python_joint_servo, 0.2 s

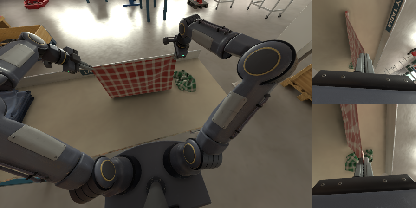R joints 6 24 18 75 -34 61 -75, 601 -252 1179, 43 -1 -90, 90 0 43, 2. L joints 13 26 8 69 9 63 70, 602 259 1179, 39 -45 -80, 90 0 44, 2. Torso joints 570. Base. Head -12 57. Camera 42 -14 1570, 53 -11 -84, -20 -98 0
right.servo_j([0.113, 0.425, 0.311, 1.314, -0.592, 1.061, -1.305])
right.gripper.move(0.002)
left.servo_j([0.233, 0.447, 0.134, 1.212, 0.156, 1.101, 1.218])
left.gripper.move(0.002)
torso.move(0.570)
base.move(0.000, 0.000, 0.000)
head.move(-0.202, 1.002)

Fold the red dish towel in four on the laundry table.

right.servo_j([0.134, 0.374, 0.308, 1.429, -0.571, 1.048, -1.294])
right.gripper.move(0.000)
left.servo_j([0.251, 0.390, 0.125, 1.340, 0.162, 1.081, 1.210])
left.gripper.move(0.000)
